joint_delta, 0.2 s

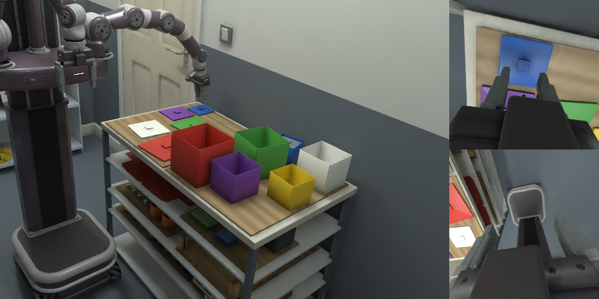R joints -30 11 12 114 0 42 30, 349 -19 1139, 0 0 -100, 0 -100 0, 94. L joints 90 77 9 50 0 35 1, 64 753 869, 0 15 -99, 100 0 0, 46. Torso joints 830. Base. Camera 1607 -545 1619, -63 62 -46, 66 74 9

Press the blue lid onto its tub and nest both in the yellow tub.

R500500500500500500501500 L499507498494498500503500 B500500500
